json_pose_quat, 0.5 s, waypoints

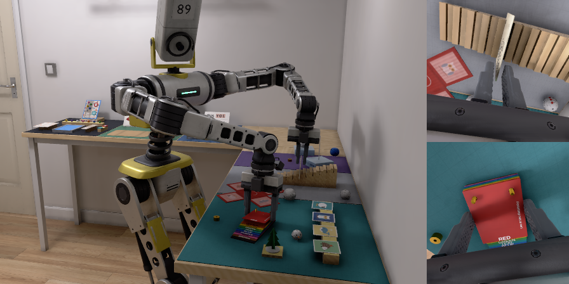R 473 -93 32, 2 -9 -100, 98 18 0, 69. L 412 273 98, -4 -2 -100, 89 45 -4, 13. Base. Camera 1053 -1014 512, -62 75 -24, 77 63 0
{"right": {"position": [0.473, -0.093, 0.032], "rotation": [0.035, 0.639, 0.768, -0.027], "gripper": 0.069}, "left": {"position": [0.412, 0.273, 0.098], "rotation": [0.013, -0.524, -0.851, 0.018], "gripper": 0.013}, "base": [0.000, 0.000, 0.000]}

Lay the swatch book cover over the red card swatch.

{"right": {"position": [0.473, -0.093, 0.035], "rotation": [0.021, 0.639, 0.769, -0.018], "gripper": 0.082}, "left": {"position": [0.412, 0.273, 0.101], "gripper": 0.000}}
